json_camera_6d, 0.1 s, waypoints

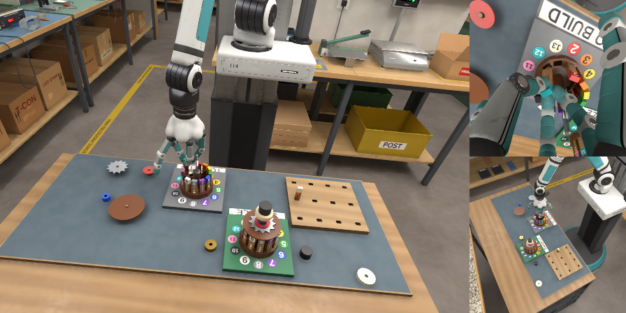R -141 8 841, -8 79 61, 84 39 -39, 6, tips 0 -11 146, 90 -30 145, 6 9 146, -7 9 146, -89 -29 145. Base. Camera 639, 8 -79 -60
{"arm": {"position": [-0.141, 0.008, 0.841], "rotation": [0.543, -0.477, 0.691, 0.836, 0.386, -0.391], "gripper": 0.006, "thumb": [0.000, -0.011, 0.146], "index": [0.090, -0.030, 0.145], "middle": [0.006, 0.009, 0.146], "ring": [-0.007, 0.009, 0.146], "little": [-0.089, -0.029, 0.145]}, "base": [0.000, 0.000, 0.000]}

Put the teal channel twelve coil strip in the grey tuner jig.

{"arm": {"position": [-0.141, 0.014, 0.846], "rotation": [0.543, -0.473, 0.693, 0.835, 0.386, -0.391], "gripper": 0.000, "thumb": [0.000, 0.001, 0.139], "index": [0.090, -0.029, 0.145], "middle": [0.000, 0.000, 0.140], "ring": [0.000, 0.001, 0.140], "little": [-0.089, -0.029, 0.145]}, "base": [0.001, -0.001, 0.000]}
